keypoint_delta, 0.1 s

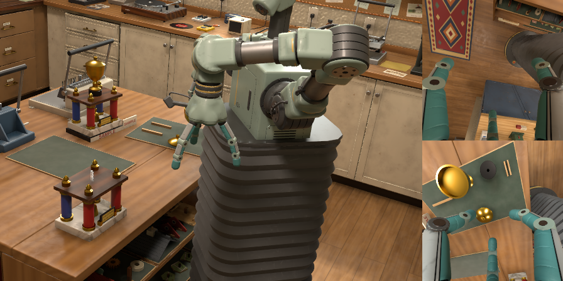R 28 813 2195, 0 100 -1, 29 0 -96, 68, tips 0 -42 146, 36 21 147, -36 21 146. L 31 563 1158, 0 100 0, -27 0 96, 142, tips 0 82 147, 71 -41 147, -71 -41 147. Base. Camera 1019, 4 41 91, 100 -9 0

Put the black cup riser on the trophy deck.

R539559552503500497499501505t500500500i500500500m500500500 L500500500500500500500500500 B500500500
